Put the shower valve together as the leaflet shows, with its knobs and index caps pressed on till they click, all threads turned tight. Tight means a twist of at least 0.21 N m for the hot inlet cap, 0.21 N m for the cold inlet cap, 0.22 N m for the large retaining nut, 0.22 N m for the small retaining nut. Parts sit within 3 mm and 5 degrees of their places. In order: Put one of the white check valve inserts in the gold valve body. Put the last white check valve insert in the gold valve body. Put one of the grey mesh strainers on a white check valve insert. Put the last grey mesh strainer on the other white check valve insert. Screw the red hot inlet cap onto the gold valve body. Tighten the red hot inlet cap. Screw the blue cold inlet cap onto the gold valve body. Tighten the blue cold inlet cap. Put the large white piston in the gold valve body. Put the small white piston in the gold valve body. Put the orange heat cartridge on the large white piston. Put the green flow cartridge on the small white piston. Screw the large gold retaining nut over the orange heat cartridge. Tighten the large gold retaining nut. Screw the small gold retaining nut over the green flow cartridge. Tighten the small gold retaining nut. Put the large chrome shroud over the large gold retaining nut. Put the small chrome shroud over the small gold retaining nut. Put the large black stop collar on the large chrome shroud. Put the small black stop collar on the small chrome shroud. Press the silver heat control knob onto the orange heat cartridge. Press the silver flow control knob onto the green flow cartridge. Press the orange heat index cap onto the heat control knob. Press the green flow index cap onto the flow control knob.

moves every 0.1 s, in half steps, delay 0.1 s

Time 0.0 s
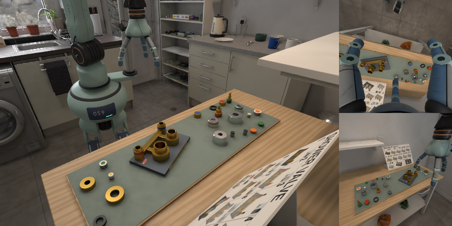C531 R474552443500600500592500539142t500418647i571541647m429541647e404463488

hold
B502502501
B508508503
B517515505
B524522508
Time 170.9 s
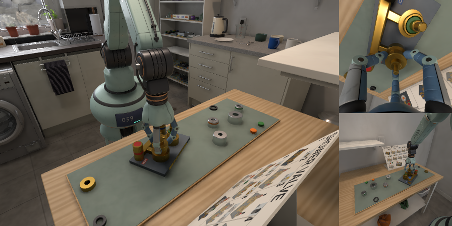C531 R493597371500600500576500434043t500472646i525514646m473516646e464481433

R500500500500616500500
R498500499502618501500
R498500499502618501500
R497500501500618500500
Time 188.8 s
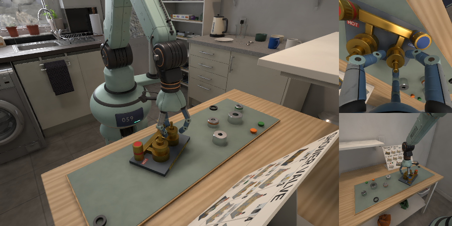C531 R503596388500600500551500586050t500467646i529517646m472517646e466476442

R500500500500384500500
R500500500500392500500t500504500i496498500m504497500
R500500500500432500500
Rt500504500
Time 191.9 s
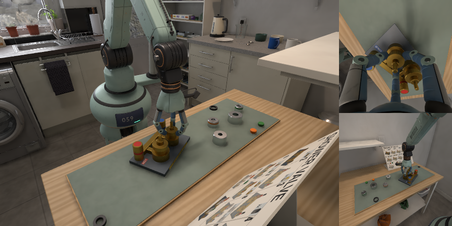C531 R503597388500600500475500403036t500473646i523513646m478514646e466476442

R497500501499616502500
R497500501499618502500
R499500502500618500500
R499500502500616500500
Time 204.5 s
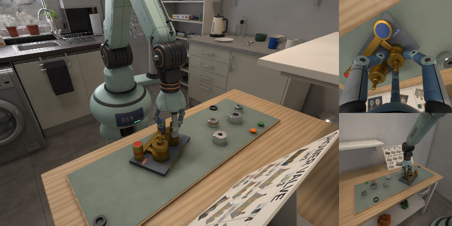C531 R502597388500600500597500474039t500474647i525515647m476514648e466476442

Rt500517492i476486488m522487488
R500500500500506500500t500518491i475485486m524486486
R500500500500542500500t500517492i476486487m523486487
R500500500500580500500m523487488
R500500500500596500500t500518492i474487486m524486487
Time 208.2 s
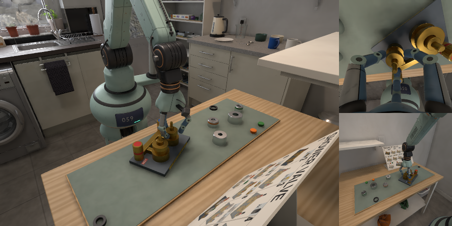C531 R502597388500600500400500503048t500467647i529514646m474519646e466476441

hold
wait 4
R500502500
hold
hold
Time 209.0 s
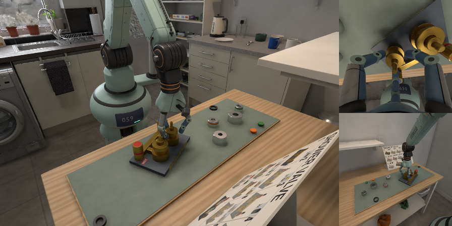C531 R502597388500600500400500503050t500467647i529516646m472517646e466476441

hold
R500476500t500490500i508505500m490505500
R504450502m488506500
R519432512m491505500
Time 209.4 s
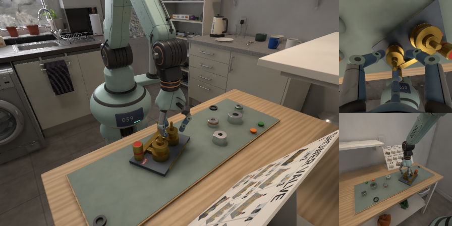C531 R502594388500600500400500503058t500463647i532518646m468519647e466475442

R536432521m497502500
R564460533
R583496543
R590520547
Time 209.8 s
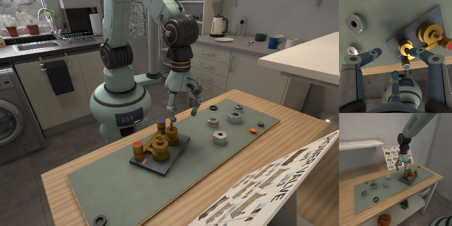C531 R513583394500600499400500503070t500457647i537521646m462522646e464472449

R588524548
R587526550
R588526548
R588528548
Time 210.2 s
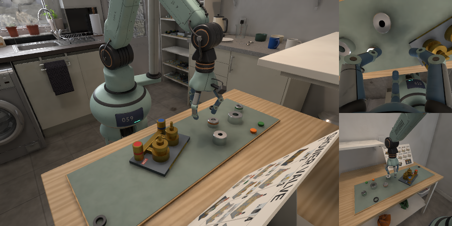C531 R532588405499600499400499503070t500457647i537521646m462522646e474476448

R588528548
R590526549
R588526548
R588528548
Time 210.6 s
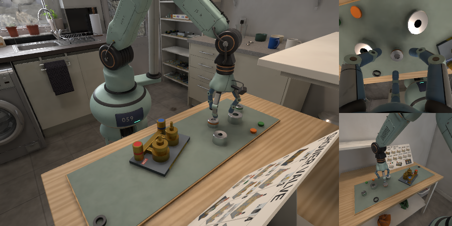C531 R552594415499600500400499503070t500457647i537521646m462522646e486482448

R586526547
R568520538
R545514526
R521506511
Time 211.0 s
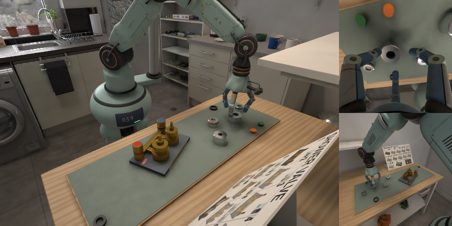C531 R568599425499600500400499503070t500457647i537521646m462522646e499490450

R507502504
R500500500501500498500
hold
R498502499
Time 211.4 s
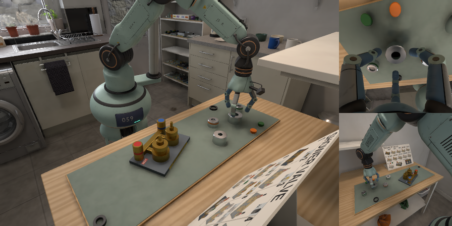C531 R570600426500600500400500503070t500457647i537521646m462522646e500492451

R498512499
R498522499
R499528497
R498528499
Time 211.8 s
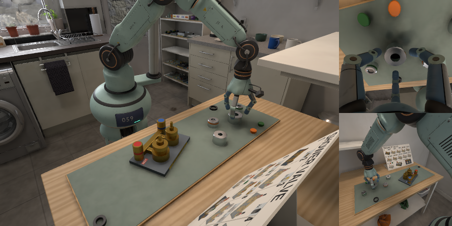C531 R570602425500600500400500503070t500457647i537521646m462522646e501492450

R500520500
R500510500
R500504500
R500502500
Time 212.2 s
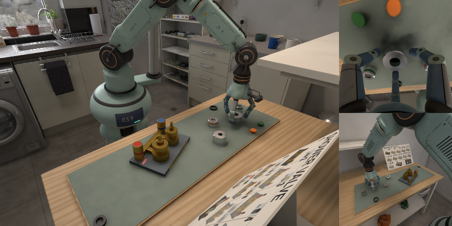C531 R570607425500600500400500503070t500457647i537521646m462522646e503494449

Rt500505500i496498500m504497500
hold
Rt500505500i496498500m504498500
Rt500505500i496498500m504498500
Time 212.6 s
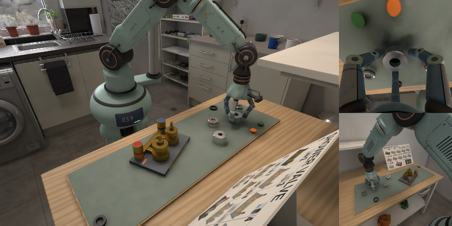C531 R570607425500600500400500503063t500461647i534520646m465520647e503494449

Rt500505500i496498500m504498500
Rt500505500i496498500m504498500
Rt500506500i496498500m504498500
Rt500501500i500499500m501500500
Rt500505498i495496498m506496498
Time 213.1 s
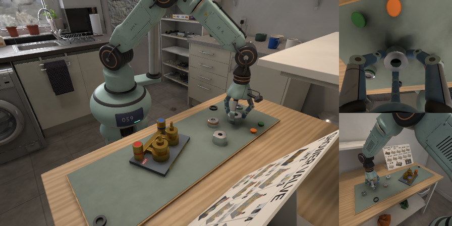C531 R570607425500600500400500503054t500466647i530518647m469518647e503494449

Rt500508497i489493496m511493496
Rt500512496i485492495m515491495
hold
Rm513492496
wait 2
R498480499
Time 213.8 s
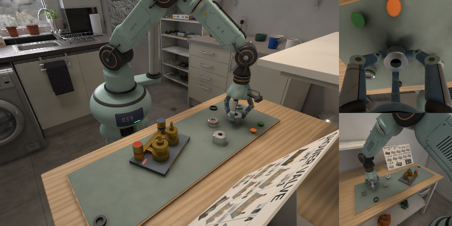C531 R570607425500600500400500503051t500467646i529517646m470518646e503494449

R491458495
R466446475
R436448453
R421456443502500501500
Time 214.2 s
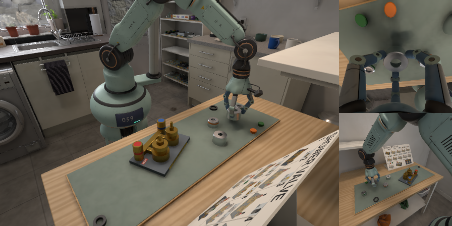C531 R567599423500600500400500503051t500467646i529517646m470517646e498490450

R420464442
R418468441
R420470442
R420470442
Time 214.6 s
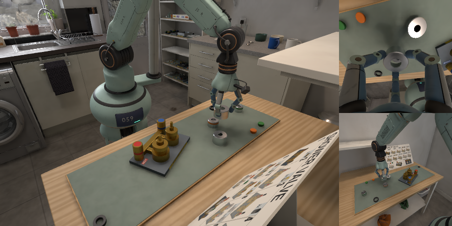C531 R549591410501600501400501503051t500467646i529517646m470517646e485482447

R418470441
R420470442
R420468442
R420470442
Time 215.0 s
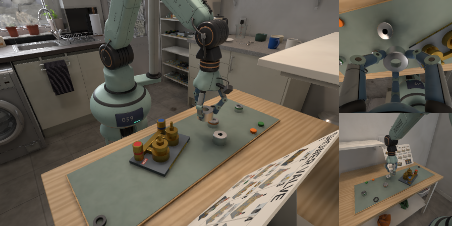C531 R531584397501600501400501503051t500467646i529517646m470517646e474477446

R420472442
R419478440
R419486440
R416496440
